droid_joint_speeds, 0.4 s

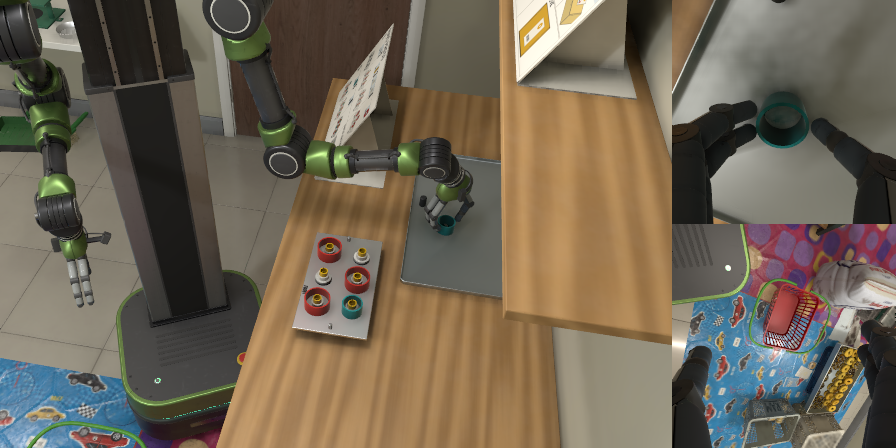R joints 0 -46 126 0 -100 0, 173 -220 784, 34 0 -94, 94 0 34, 126, tips 0 -75 146, 12 74 147, -12 74 147. L joints 61 8 95 -22 -70 -145, 279 671 857, 1 0 -100, -8 100 0, 47, tips 0 33 145, 12 -31 146, -12 -32 147. Torso joints 658. Base. Camera 1271 18 2012, -66 23 -72, 31 95 3

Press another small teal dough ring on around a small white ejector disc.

[0.00, 0.00, 0.00, 0.00, 0.00, 0.00, 0.00, 0.000, 0.000, 0.000, 0.000, 0.000, 0.000, 0.000, 0.000, 0.000, 0.00, 0.00, 0.00, 0.00, 0.00, 0.00, 0.80, 0.000, -0.009, 0.000, 0.000, 0.004, 0.002, 0.000, 0.007, 0.000, 0.000, 0.000, 0.000, 0.000]
